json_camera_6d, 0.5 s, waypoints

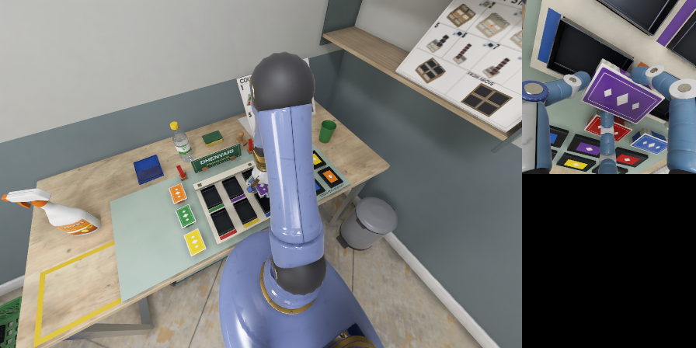R 13 60 836, 0 59 81, -46 -72 52, 55, tips 0 -32 145, 34 16 146, -34 16 146. Base. Camera 780, 0 -59 -81
{"arm": {"position": [0.013, 0.060, 0.836], "rotation": [-0.888, 0.371, -0.273, -0.461, -0.716, 0.524], "gripper": 0.055, "thumb": [0.000, -0.032, 0.145], "index": [0.034, 0.016, 0.146], "middle": [-0.034, 0.016, 0.146]}, "base": [0.000, 0.000, 0.000]}

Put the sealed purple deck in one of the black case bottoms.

{"arm": {"position": [-0.091, 0.049, 0.843], "rotation": [-0.880, 0.381, -0.285, -0.476, -0.709, 0.521], "gripper": 0.041, "thumb": [0.000, -0.031, 0.145], "index": [0.024, 0.014, 0.144], "middle": [-0.024, 0.014, 0.144]}, "base": [0.000, 0.000, 0.000]}
